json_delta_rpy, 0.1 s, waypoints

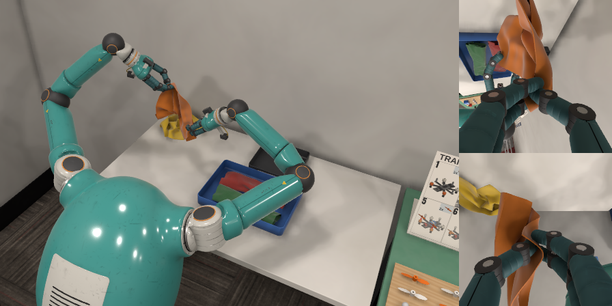R 500 30 212, 9 77 -63, -100 5 -7, 0, tips 0 -5 146, 12 3 147, -12 4 147. L 521 134 346, 38 -63 -68, 92 20 32, 0, tips 0 1 144, 12 1 145, -12 -3 147. Base. Camera -632 -590 1163, 71 29 -64, 42 -91 5

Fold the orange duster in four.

{"right": {"position": {"x": -5.1, "y": -6.7, "z": 12.2}, "rotation": {"roll": -10.1, "pitch": -2.5, "yaw": -2.1}, "thumb": {"thumb_x": 0.0, "thumb_y": 27.7, "thumb_z": -17.8}, "index": {"index_x": 0.0, "index_y": -20.7, "index_z": -11.6}, "middle": {"middle_x": 0.0, "middle_y": -22.7, "middle_z": -13.0}}, "left": {"position": {"x": -10.2, "y": 21.7, "z": -14.4}, "rotation": {"roll": 0.2, "pitch": 0.1, "yaw": 0.2}, "thumb": {"thumb_x": 0.0, "thumb_y": -22.3, "thumb_z": -14.9}, "index": {"index_x": 0.0, "index_y": 17.3, "index_z": -9.9}, "middle": {"middle_x": 0.0, "middle_y": 20.5, "middle_z": -12.1}}, "base": {"forward": 0.5, "left": -0.8, "turn_left": 0.0}}
